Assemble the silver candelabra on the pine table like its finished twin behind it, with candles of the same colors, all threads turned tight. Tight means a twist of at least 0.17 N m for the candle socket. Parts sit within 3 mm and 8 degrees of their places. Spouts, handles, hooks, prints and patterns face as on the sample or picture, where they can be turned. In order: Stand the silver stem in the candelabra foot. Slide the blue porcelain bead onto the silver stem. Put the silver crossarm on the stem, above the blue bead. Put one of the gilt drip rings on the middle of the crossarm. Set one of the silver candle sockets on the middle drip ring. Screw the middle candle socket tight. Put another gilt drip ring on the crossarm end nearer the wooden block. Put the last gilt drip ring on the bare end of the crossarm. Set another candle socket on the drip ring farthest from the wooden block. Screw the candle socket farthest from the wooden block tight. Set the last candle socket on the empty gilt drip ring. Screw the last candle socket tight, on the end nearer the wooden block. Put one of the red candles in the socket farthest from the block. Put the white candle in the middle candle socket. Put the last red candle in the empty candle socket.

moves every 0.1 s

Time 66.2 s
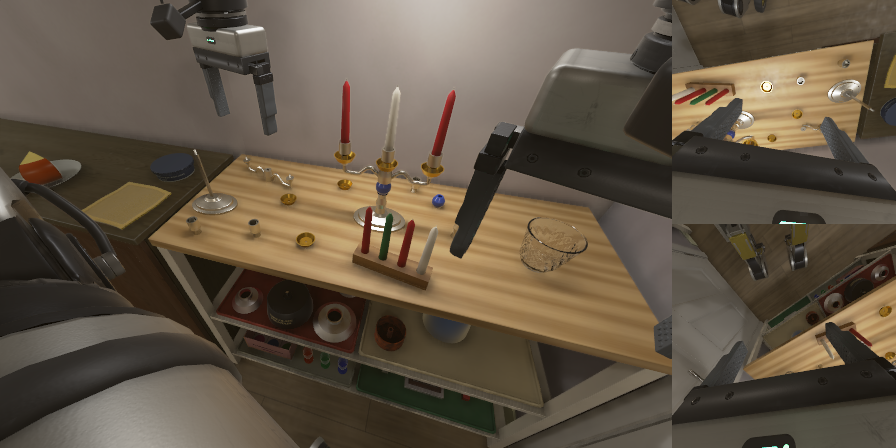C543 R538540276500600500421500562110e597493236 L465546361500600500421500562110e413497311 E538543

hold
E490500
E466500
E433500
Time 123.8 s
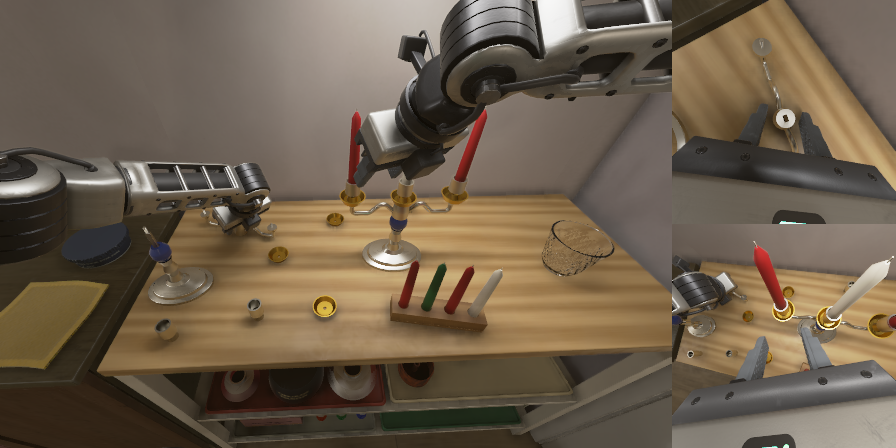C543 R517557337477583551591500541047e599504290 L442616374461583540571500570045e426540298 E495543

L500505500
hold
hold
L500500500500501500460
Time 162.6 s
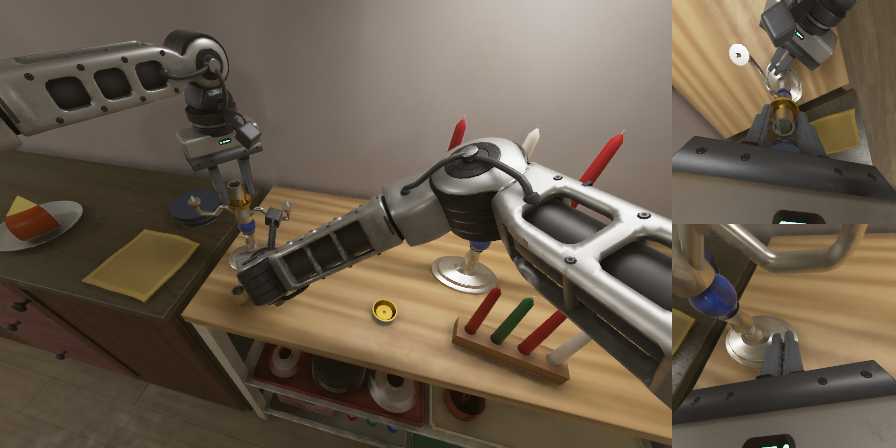C542 R468614349483563576598500521005e539542307 L457576350500600500425500434035e413522293 E495543

L500500501500446500500
L500500501500446500500
L499501501500446500500
L499501501499446500500
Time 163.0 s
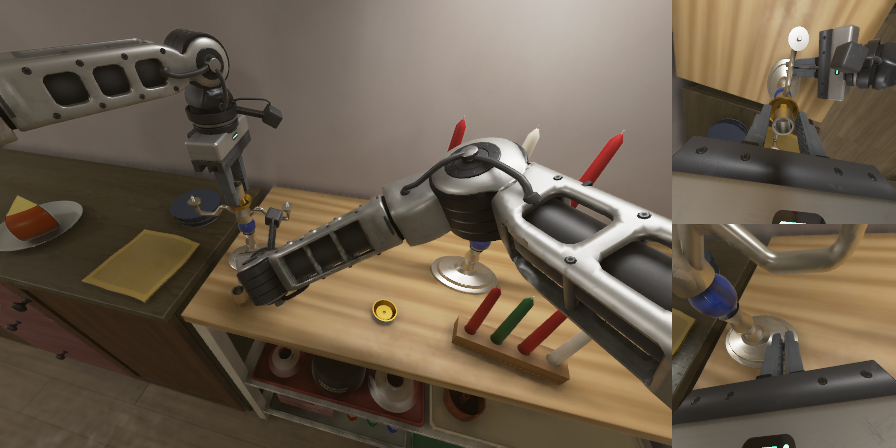C542 R468614349483563576598500521005e539542307 L457576350500600500498500400035e414521293 E495543

L500501500499446500500
L500501500500446500500
L500501501500446500500
L499501501500446500500
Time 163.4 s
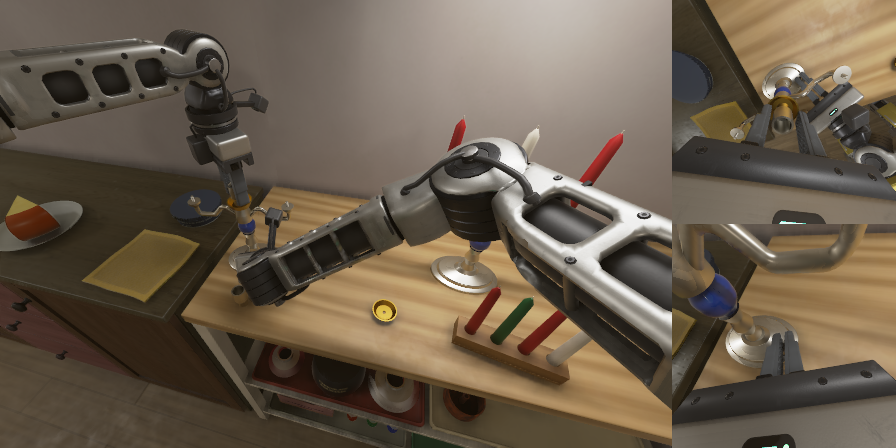C542 R469614349484563576598500521005e539542307 L457576350500600500571500430035e414520293 E495543

L500501501500449500500
L499500501500461500500e500495499
L499500501500474500500
L500501501500481500500
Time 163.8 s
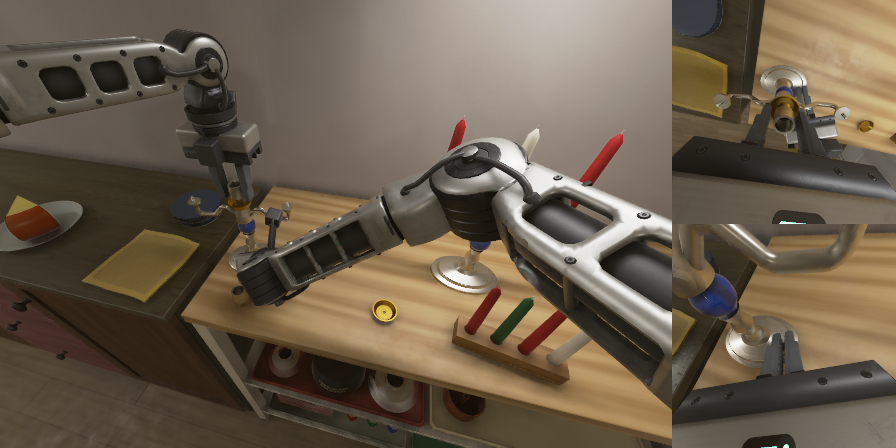C542 R468614349483563576598500521005e539542307 L457576350500600500599500483035e414519293 E495543

L500502501500483500500
L500501501500483500500
L500500501500480500500
L500500501500467500500
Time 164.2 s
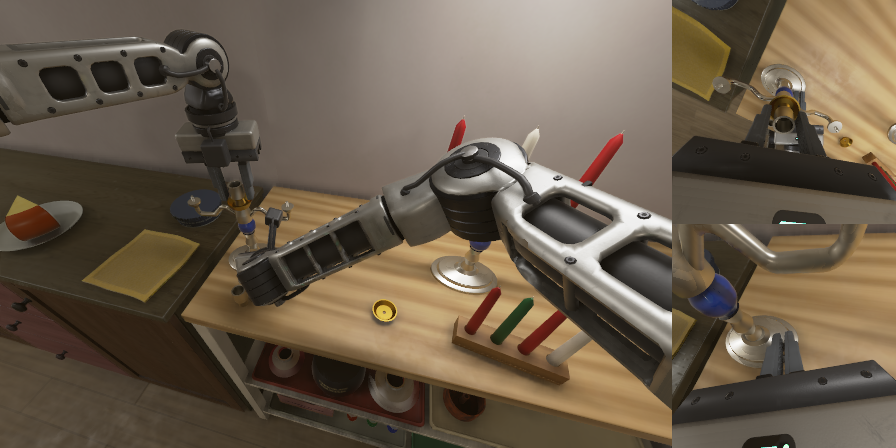C542 R468614349484563576598500521005e539542307 L458576350500600500599500511035e414519293 E495543

L499501501500454500500
L499501501499447500500
L500501500499446500500
L500501500500446500500e501493499
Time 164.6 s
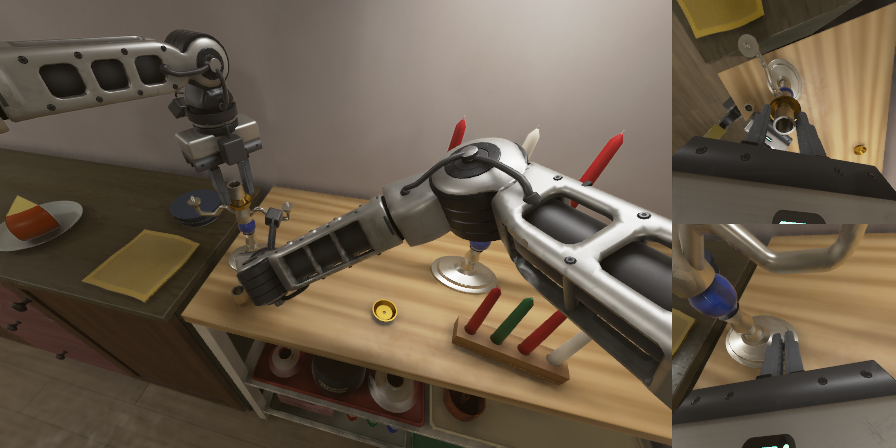C542 R468614349484563576598500521005e539542307 L458576350500600500565500576035e414518293 E495543

L499501501500446500500
L499500501500446500500
L500500501500446500500
L500501501500446500500
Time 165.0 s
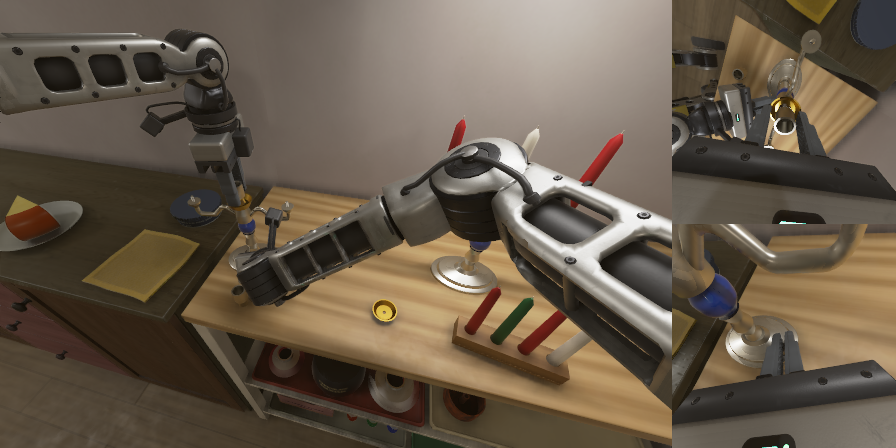C542 R468614349484563576598500521005e539542307 L457576350500600500489500599035e415515292 E495543

L500501501499450500500
L500501501499469500500
L500501501500489500500
hold
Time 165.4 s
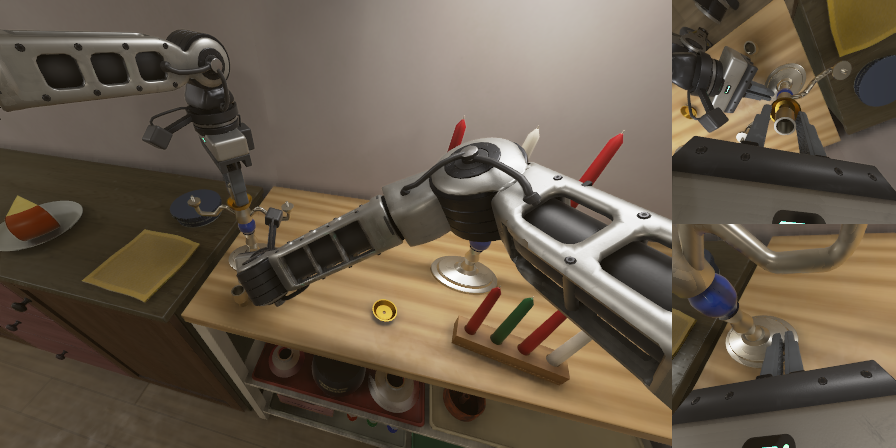C542 R468614349483563576598500521005e539542307 L458576350500600500443500582035e415514293 E495543

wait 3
L499501501
hold
L499501502
hold
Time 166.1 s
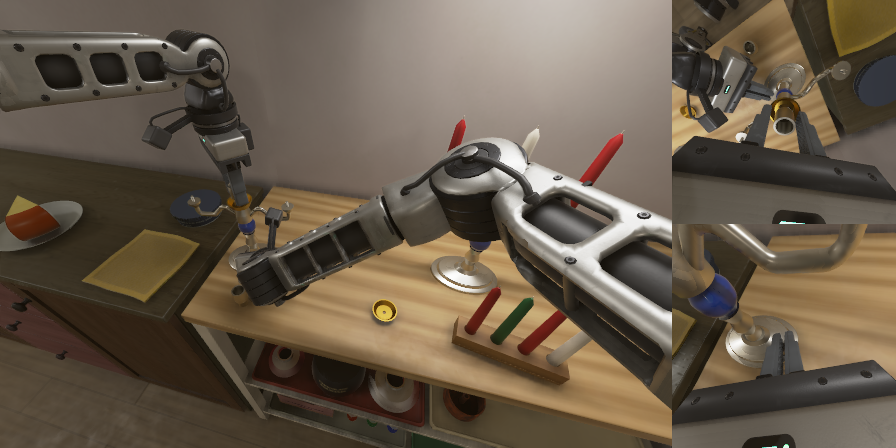C542 R468614349484563576598500521005e539542307 L457576351500600500444500583035e415514293 E495543

hold
hold
L500501500500523500483
L500501500500545500500
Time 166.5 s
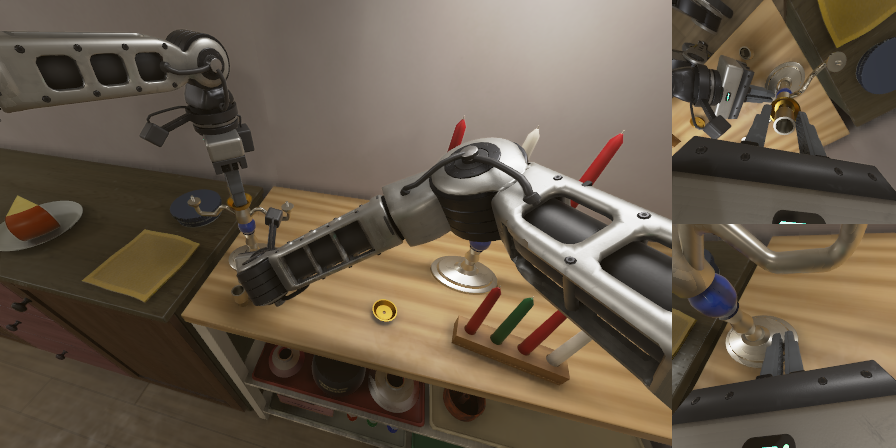C542 R468614349483563576598500521005e539542307 L457576350500600500456500590035e415515293 E495543

L499501501500553500500
L499501501500554500500
L499501501500554500500
L499501501500554500491e499502500
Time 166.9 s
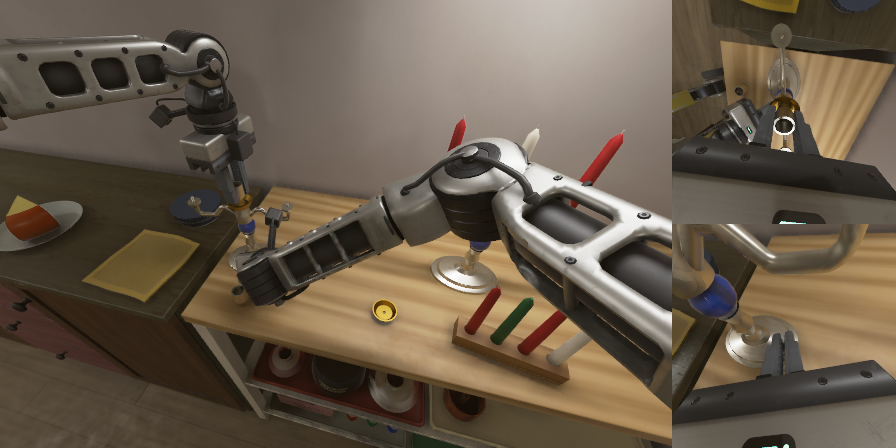C542 R468614349483563576598501521005e539542307 L457576350500600500544500590024e415517293 E495543

L499501501500554500500
L499501501500554500500
L500501501500553500500
L500501501500553500500
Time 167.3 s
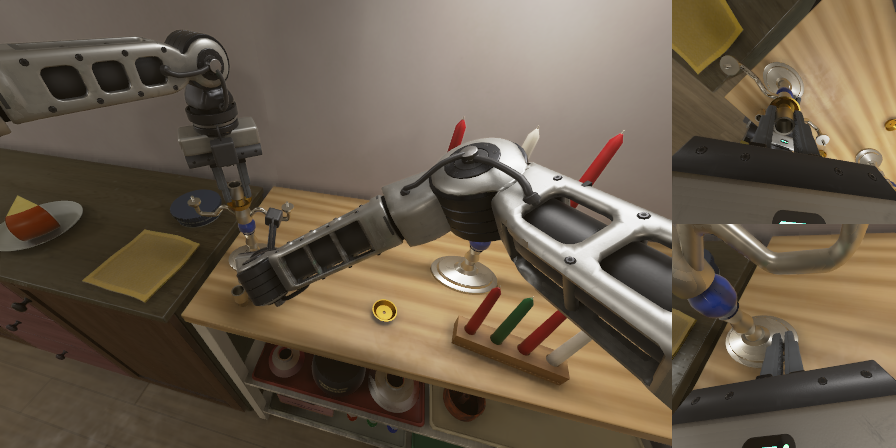C542 R468614349483563576598501521005e539542307 L457576350500600500592500539024e414518293 E495543

L500501501500554500500
L500501501500554500500
L500501501500554500500
L500501501500554500500e500500500
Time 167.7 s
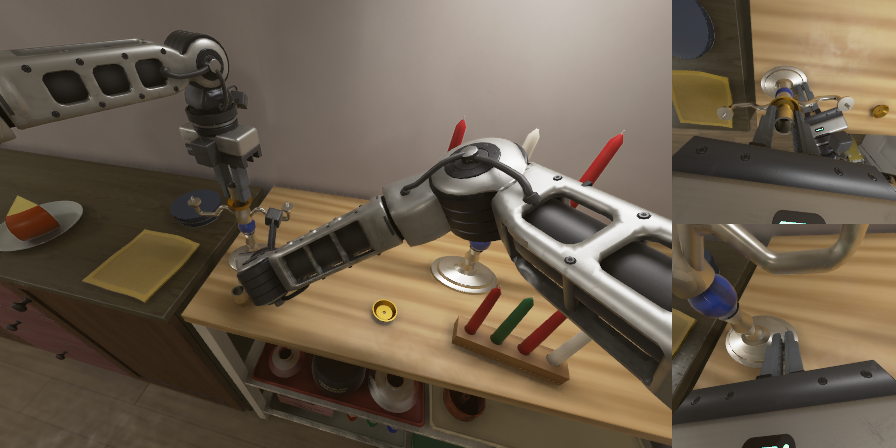C542 R469614349484563576598500521005e539542307 L457576350500600500587500451024e414520293 E495543

L500501501500554500500
L500501501500554500500
L500501501500554500500
L500501501500554500500
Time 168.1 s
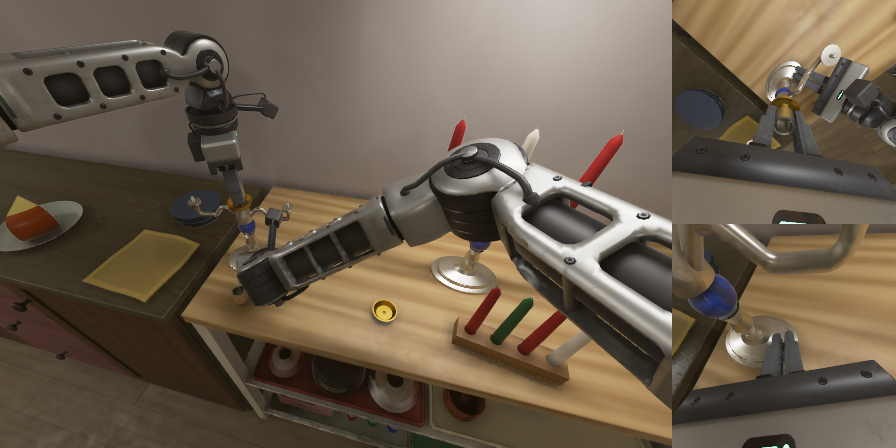C542 R469614349484563576598500521005e539542307 L457576350500600500523500403024e414521293 E495543

L500501501500554500500
L500501501500554500500
L500501501500554500500
L500501501500554500500
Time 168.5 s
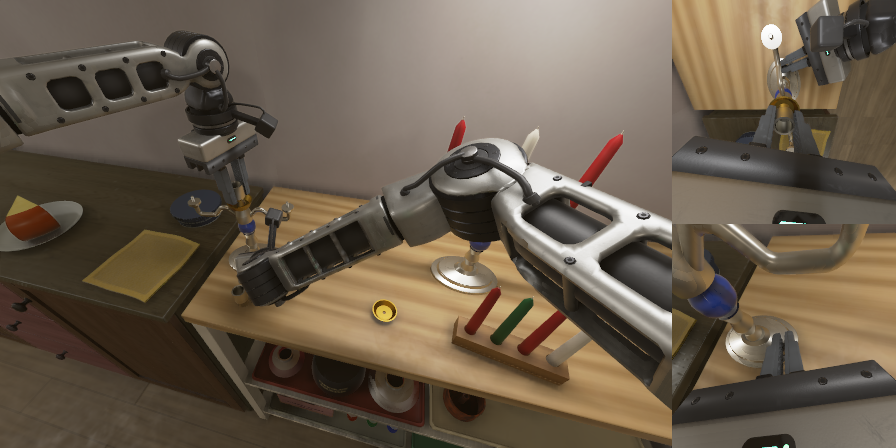C542 R469614349484563576598500521005e539542307 L457576351500600500454500411024e414523293 E495543

L500501501500554500500
L500501500500554500500e500499500
L500501500500554500500
L500501500500554500500
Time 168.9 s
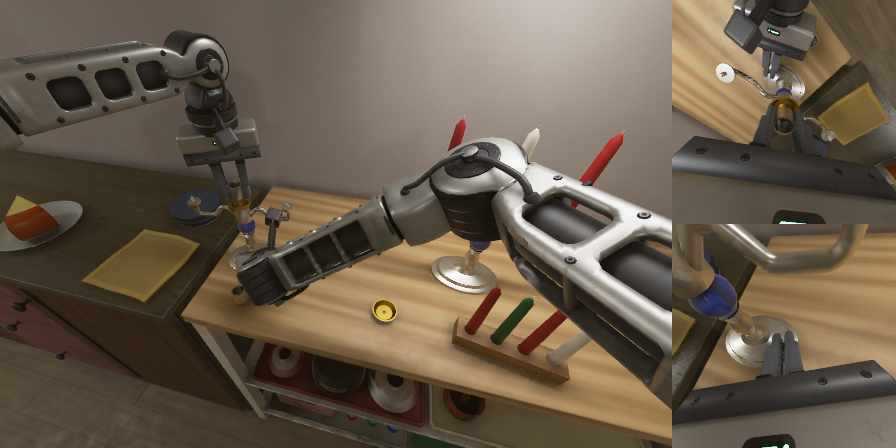C542 R468614349483563576598501521005e539542307 L457576350500600500401500483024e414523293 E495543

L500501501500554500500
L500501501500547500512
L500501500500509500500
L500500500500468500500
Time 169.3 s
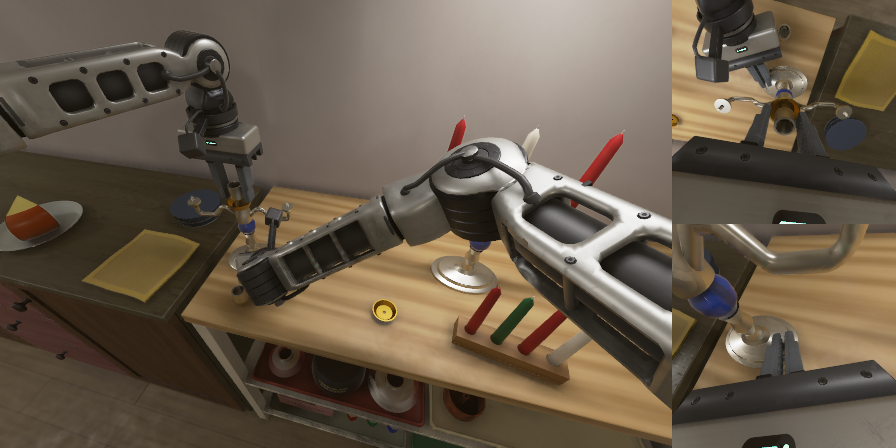C542 R468614349483563576598501521005e539542307 L457576350500600500402500518036e414524293 E495543

L499500501500449500500
L499501501500446500500
L499501501500446500500e500494499
L500501501500446500500
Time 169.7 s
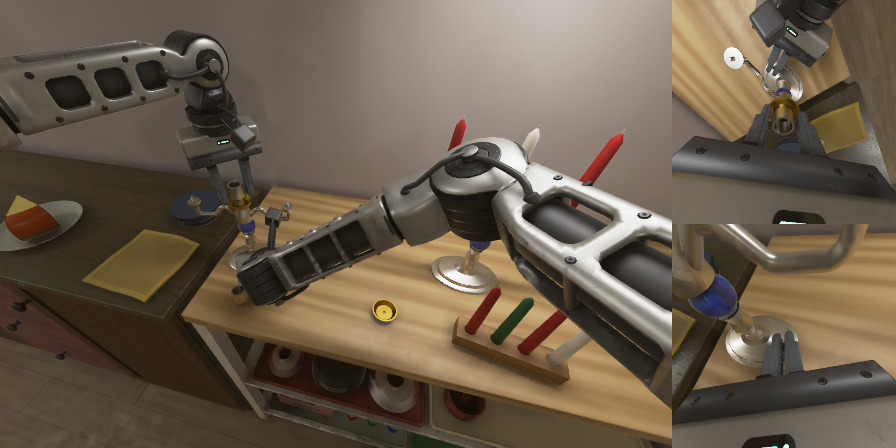C542 R468614349484563576598500521005e539542307 L457576350500600500419500441036e413522293 E495543

L500500501500446499500
L500501501500446499500
L499501501500446500500
L500501501499446500500
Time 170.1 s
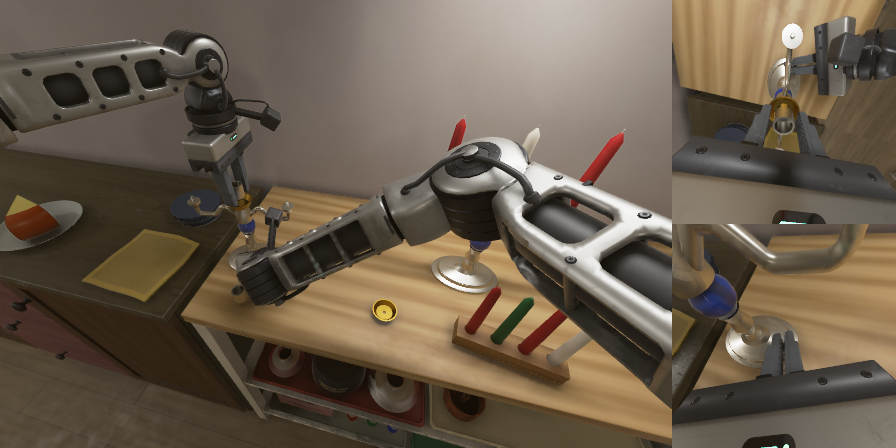C542 R469614349484563576598500521005e539542307 L457576350500600500478500402036e413521293 E495543

L500500501499446500500
L500501501500446500500
L500501501500446500500
L499501501500446500500
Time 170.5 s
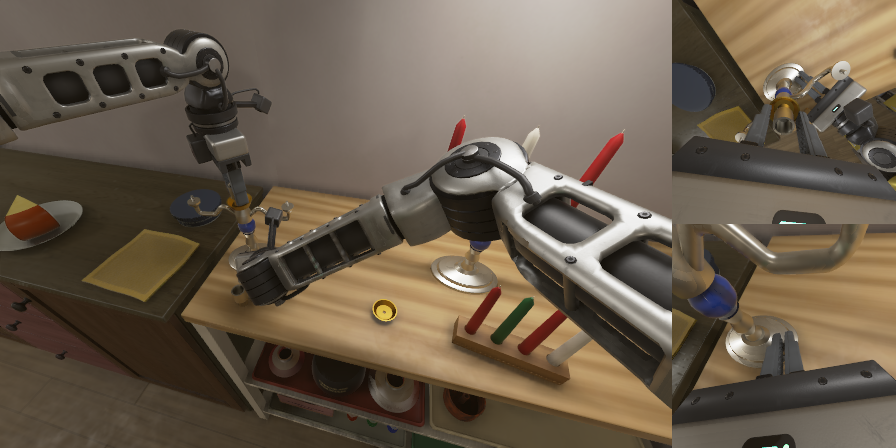C542 R468614349483563576598500521005e539542307 L457576351500600500556500417036e414521293 E495543

L499501501500446500500
L500501500500446500500e500494499
L500501501500446500500
L500500501499446500500
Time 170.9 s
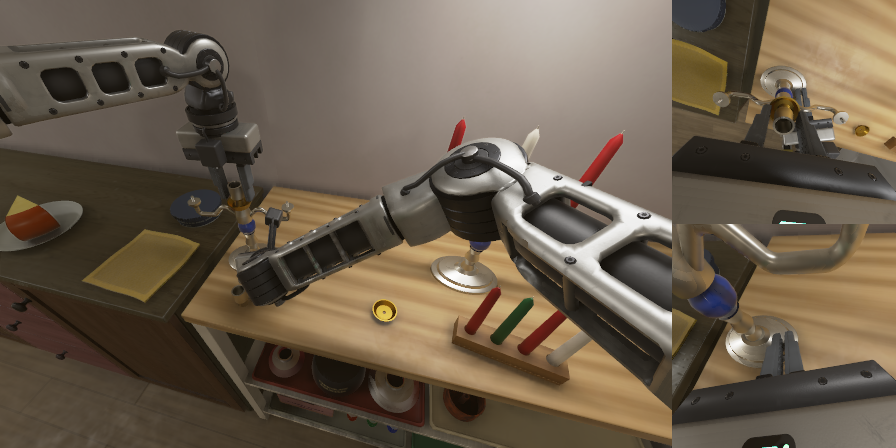C542 R468614349483563576598500521005e539542307 L457576351500600500600500495036e414519293 E495543

L499501501499446500500
L499501501500446500500
L500501501500446500500
L500500500500446500500
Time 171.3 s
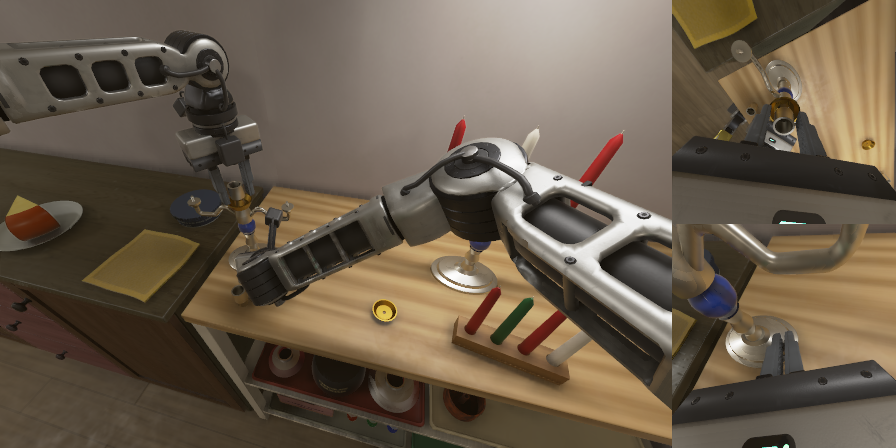C542 R468614349484563576598500521005e539542307 L457576351500600500572500570036e414518293 E495543

L500500500500446500500
L499501501500446500500e502493500
L499501501499446500500
L500501501499446500500
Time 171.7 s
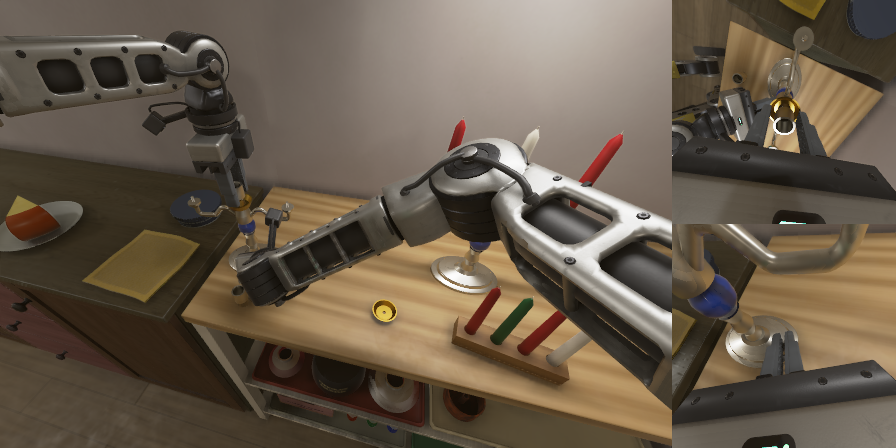C542 R468614349484563576598500521005e539542307 L457576350500600500508500600036e415516293 E495543

L499501501500446500500
L500501501500450500500
L500501501500469500500
L500501501500489500500
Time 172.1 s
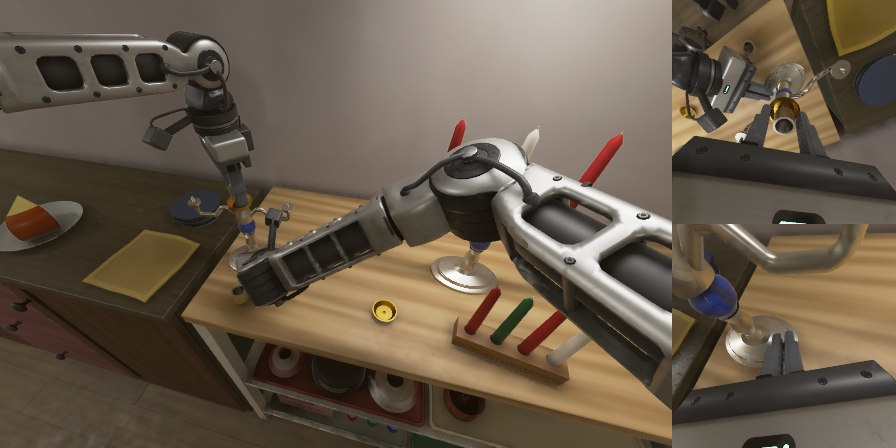C542 R468614349483563576598500521005e539542307 L457577351500600500444500583036e415514293 E495543

hold
hold
L499500501500523500483
L499500501500546500500
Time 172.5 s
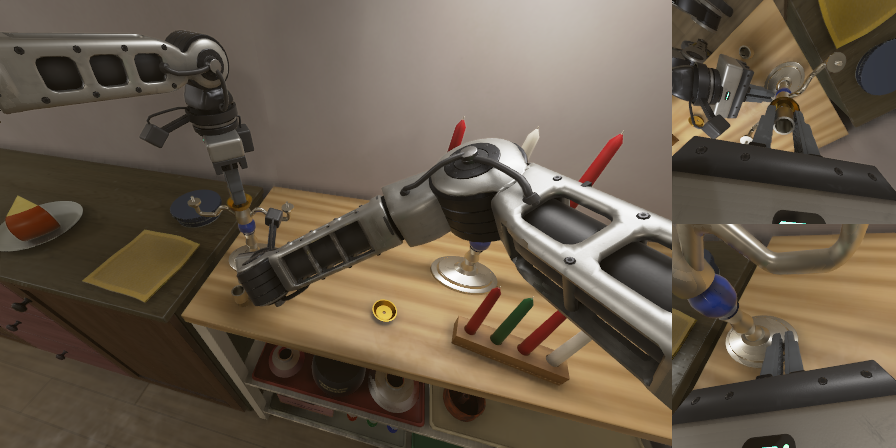C542 R468614349483563576598501521005e539542307 L457576351500600500464500593024e415515292 E495543

L500501501500553500500
L500501501500554500500
L500501501500554500500
L500501501500554500490
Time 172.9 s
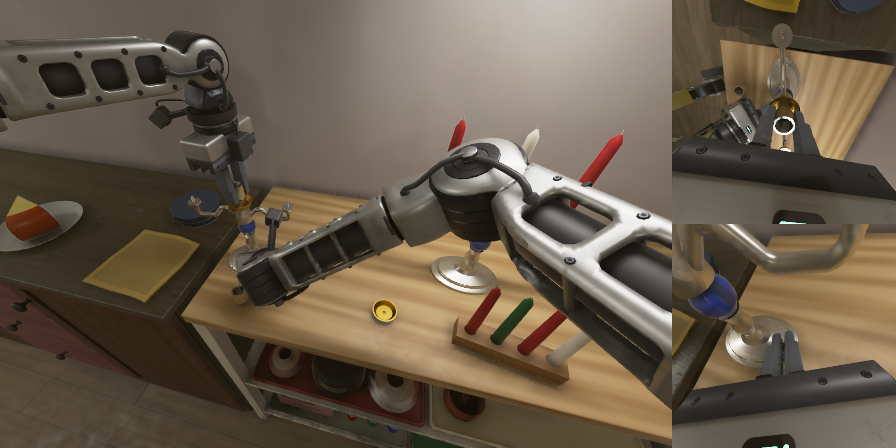C542 R469614349484563576598500521005e539542307 L457576351500600500543500590024e414517293 E495543

L500501501500554500500
L500501501500554500500e500501500
L500501501500554500500
L500501501500554500500
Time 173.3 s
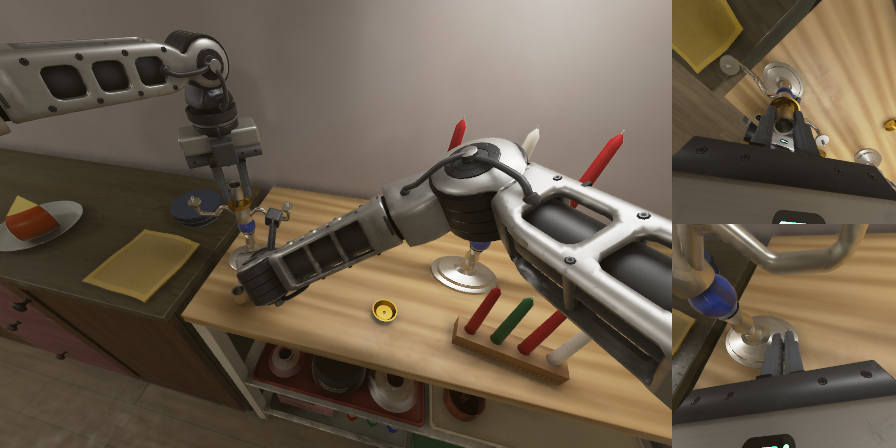C542 R469614349484563576598500521005e539542307 L457576351500600500595500530024e414518293 E495543

L500501501500554500500
L500501501500554500500
L500501501500554500500
L500501501500555500500
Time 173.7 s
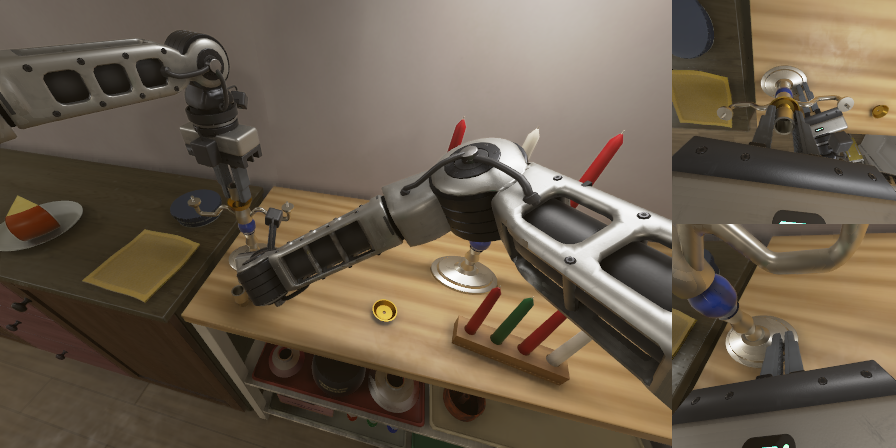C542 R469614349484563576598500521005e539542307 L457576351500600500587500451024e414520293 E495543

L500501501500555500500
L500501501500554500500
L500501501500554500500e499500499
L500501501500554499500
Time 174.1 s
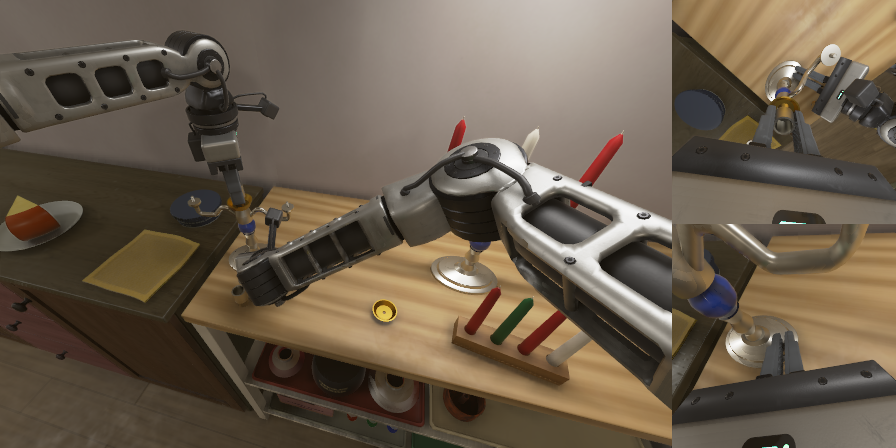C542 R468614349484563576598500521005e539542307 L457577351500600500523500403024e414521293 E495543

L500501501500554499500
L500501501500554499500
L500501501500554499500
L500501501500554499500
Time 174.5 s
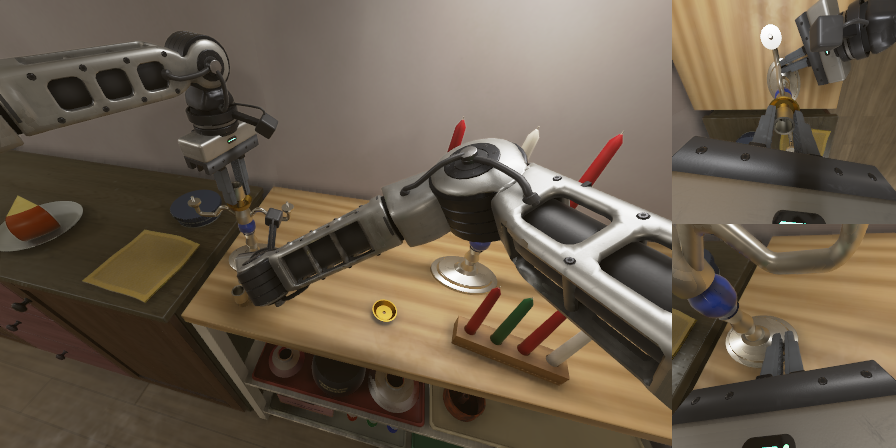C542 R468614349484563576598501521005e539542307 L457577351500600500445500417024e414523293 E495543

L500500501500554499500
L500500501500554499500
L500500501500554499500
L500500501500554499500e500499500
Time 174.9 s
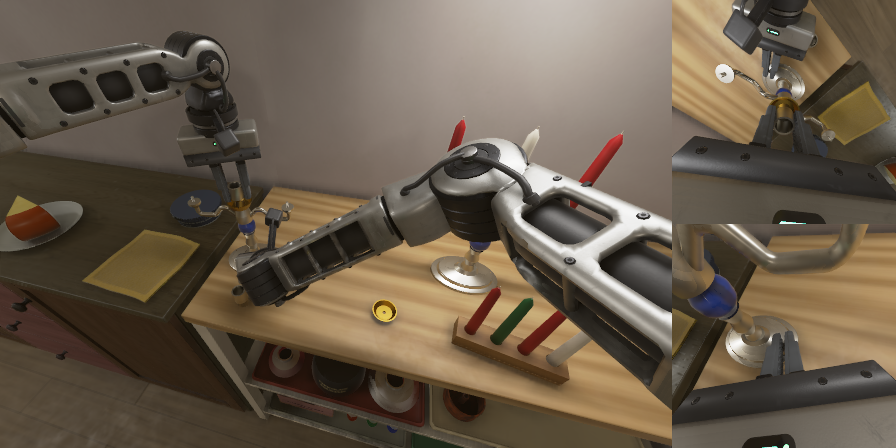C542 R468614349484563576598501521005e539542307 L457577351500600500404500474024e413524293 E495543

L500500501500554500500
L500500501500547500511
L500500501500509500500
L499501500499468500500
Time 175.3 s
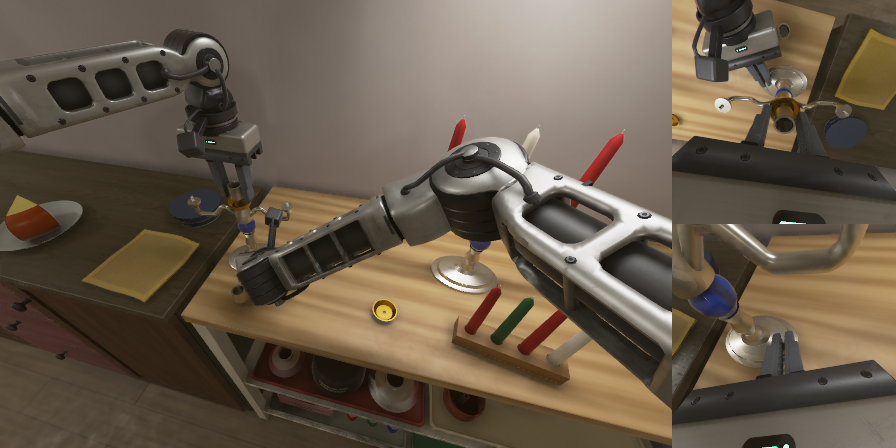C542 R468614349483563576598501521005e539542307 L457576351500600500402500519035e413523293 E495543

L499501500499449500500
L500501501500446500500
L500501501500446500500
L500501501500446500500
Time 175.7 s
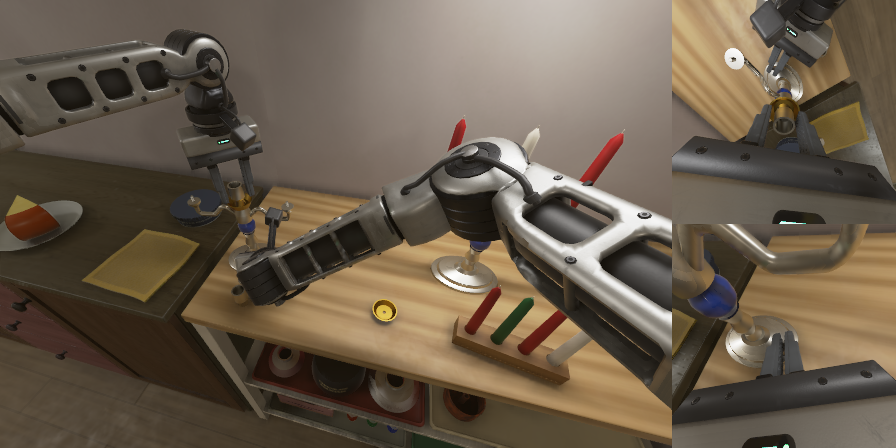C542 R468614349483563576598501521005e539542307 L457576350500600500419500441035e414523293 E495543

L499501501500446500500e500494499
L500501501500446500500
L500501500500446500500
L500501501500446500500
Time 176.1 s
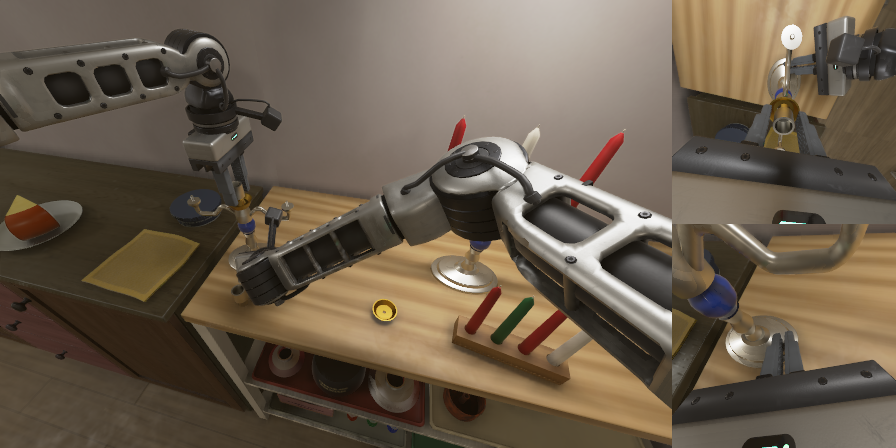C542 R468613349483563576598501521005e539542307 L457576350500600500488500401035e414521293 E495543

L499501501500446499500
L499501501500446499500
L499501501499446500500
L500500501499446500500
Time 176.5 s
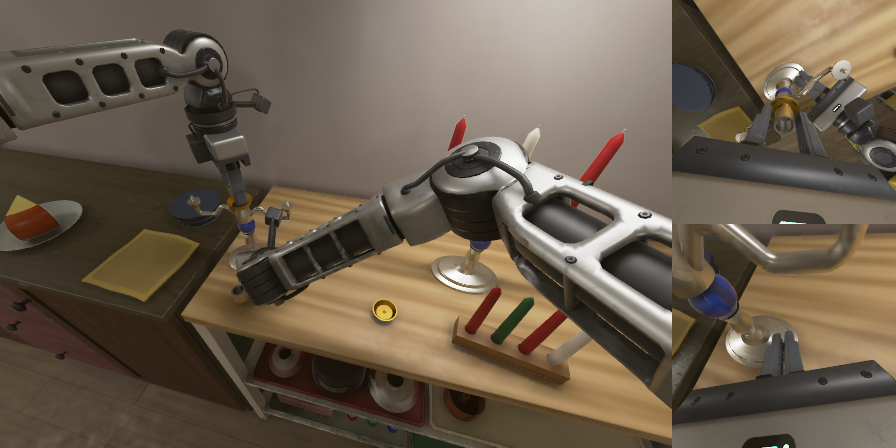C542 R469613349484563576598500521005e539542307 L457576351500600500556500417035e414521293 E495543

L500500501500446500500
L500501500500446500500
L500501500500446500500
L499501501500446500500e501493500
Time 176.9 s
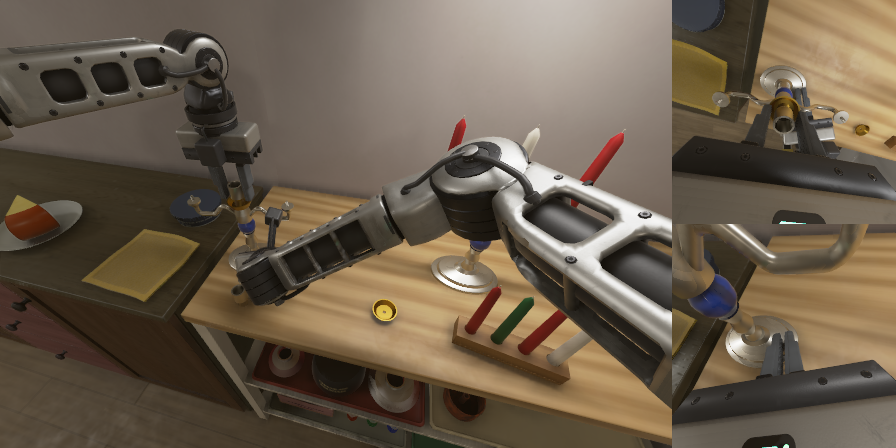C542 R468613349483563576598501521005e539542307 L457576350500600500600500495035e414520293 E495543

L499501501499446500500
L500501501499446500500
L500501501500446500500
L500500501500446500500
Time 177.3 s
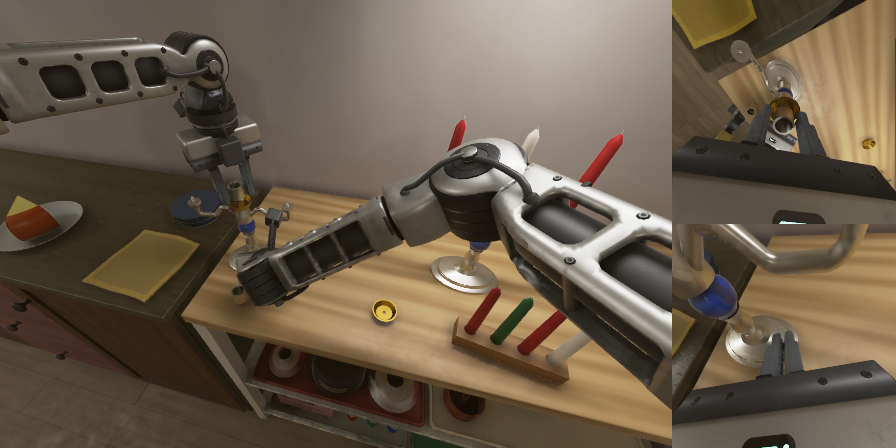C542 R468614349483563576598501521005e539542307 L457577350500600500572500569035e414518293 E495543

L499500501500446500500
L499501501500446500500
L500501501499446500500
L500501501499446500500
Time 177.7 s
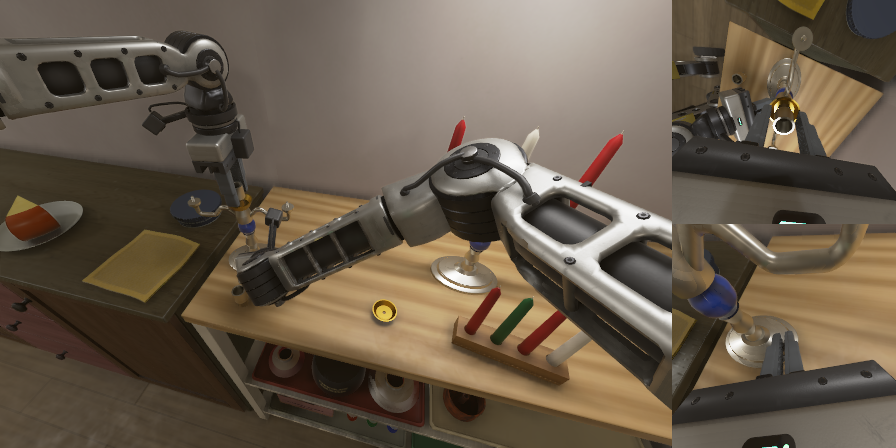C542 R468614349484563576598500521005e539542307 L457576351500600500498500600035e415517293 E495543

L500501500500446500500
L499501500500450500500e502493500
L499500501499469500500
L500500501500489500500
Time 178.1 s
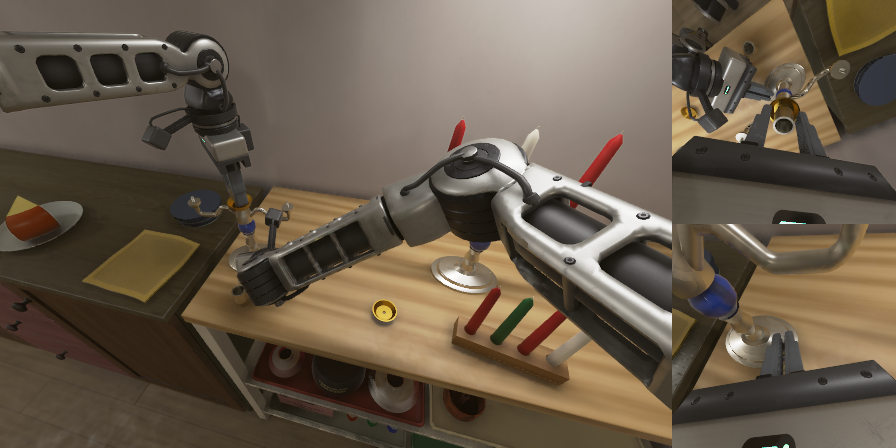C542 R468614349483563576598501521005e539542307 L457576350500600500444500583035e415514293 E495543

L500501501
hold
L500501501499504500483
L500501501499523500500
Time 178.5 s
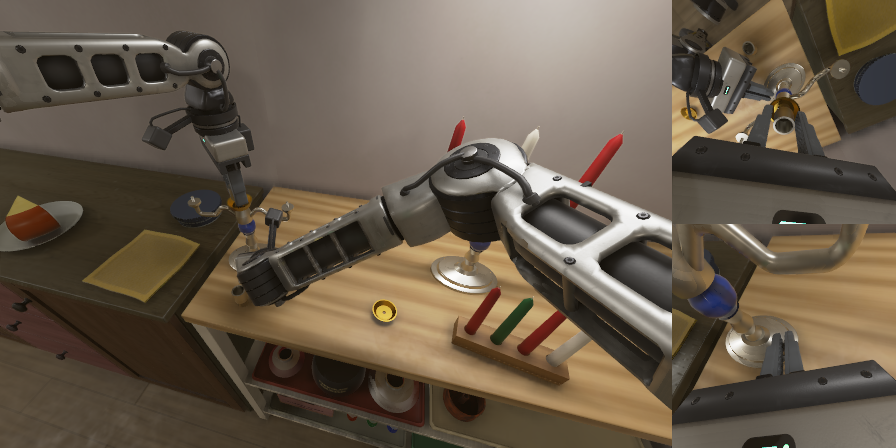C542 R468614349484563576598500521005e539542307 L457576350500600500445500584032e415514293 E495543

L500501501500543499500
L500501501500552499500
L500501501500554499500
L500501501500554499491
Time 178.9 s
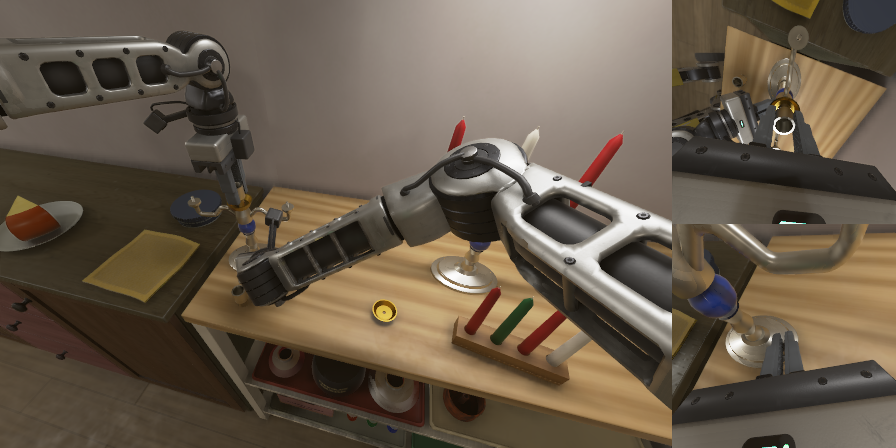C542 R468614349484563576598500521005e539542307 L457576351499600500524500597024e415517293 E495543

L500501501500554499500
L500501501500554499500
L500501500500554499500
L500501500500554499500
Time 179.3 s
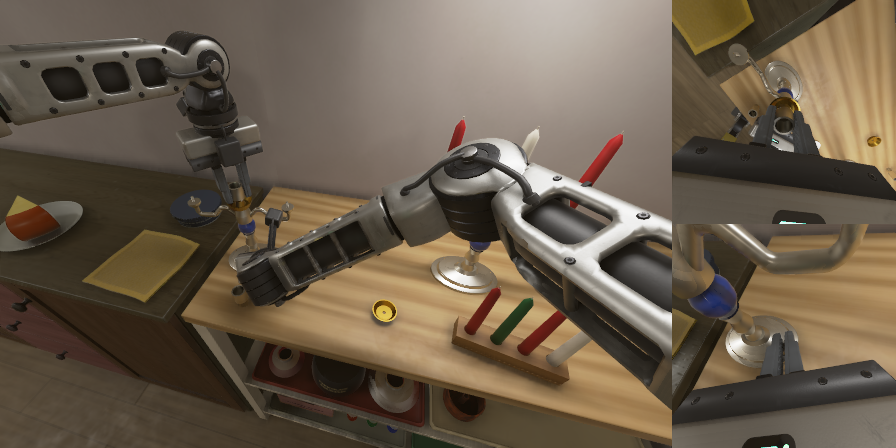C542 R468614349483563576598501521005e539542307 L457577351499600500582500557024e414519293 E495543

L500501500500554499500e499501500
L500501500500554499500
L500500500500554499500
L500500500500555500500
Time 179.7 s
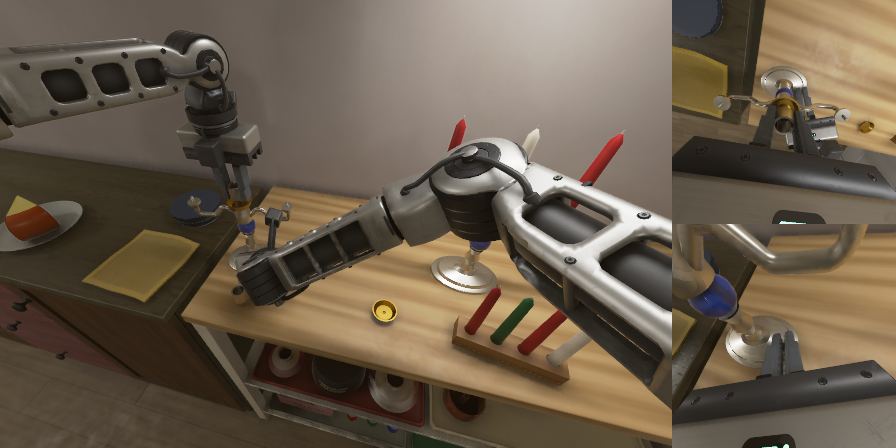C542 R468614349483563576598501521005e539542307 L457576350500600500595500469024e414519293 E495543

L500500500500555500500
L500500500499554500500
L500500500499554500500
L500500500500554500500
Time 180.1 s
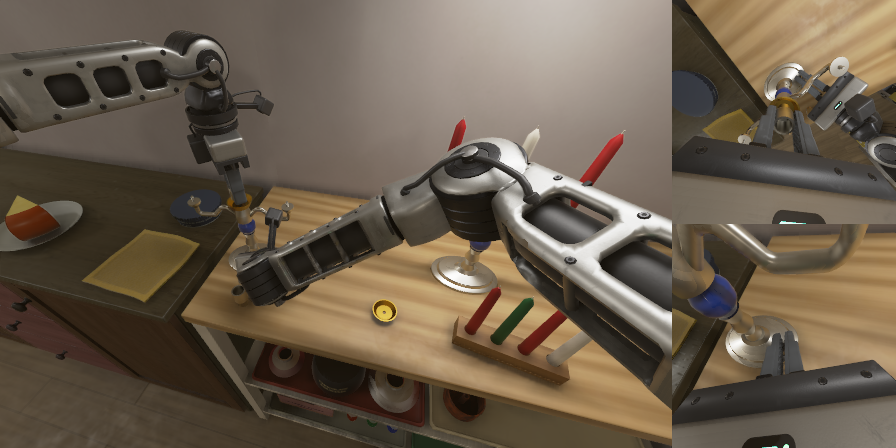C542 R468614349483563576598500521005e539542307 L457576350500600500542500409024e414521293 E495543

L500500500500554500500
L500500500500554500500
L500500501500554500500e501498500
L500500501500554500500
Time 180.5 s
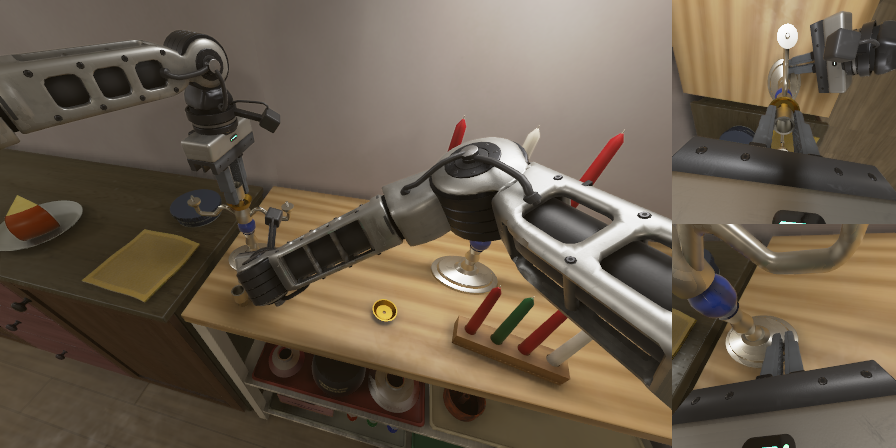C542 R468614349483563576598500521005e539542307 L457576350500600500472500404024e414522293 E495543

L500500501500554500500
L500500501500554500500
L500500501500554500500
L500500501500554500500
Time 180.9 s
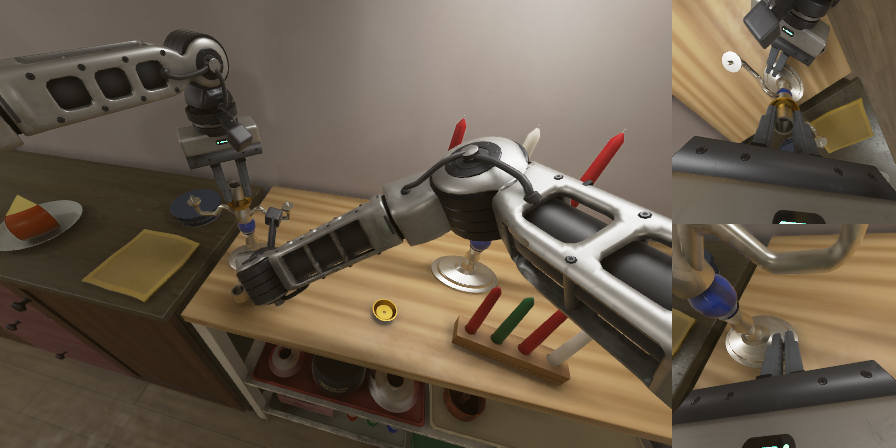C542 R469613349484563576598500521005e539542307 L457576350500600500407500464024e414523293 E495543

L500500501500554500500
L500500501500554500500
L500500501500547500512
L500500501500509500500
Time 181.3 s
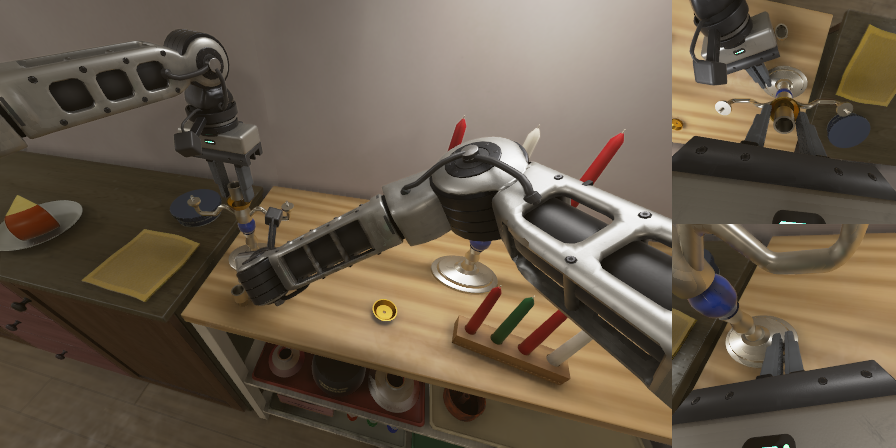C542 R468613349483563576598501521005e539542307 L457576351500600500405500532036e414524294 E495543

L499501500500468500500
L499501500500449500500e499495499
L499501501500446500500
L500501501500446500500
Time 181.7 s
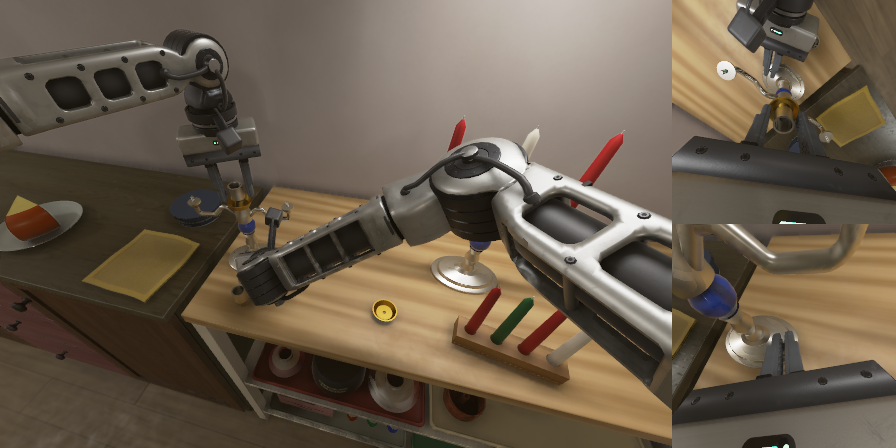C542 R468614349483563576598501521005e539542307 L457576351500600500409500460036e413523293 E495543

L500501501500446500500
L500501501500446500500
L500501501499446499500
L500501501499446499500
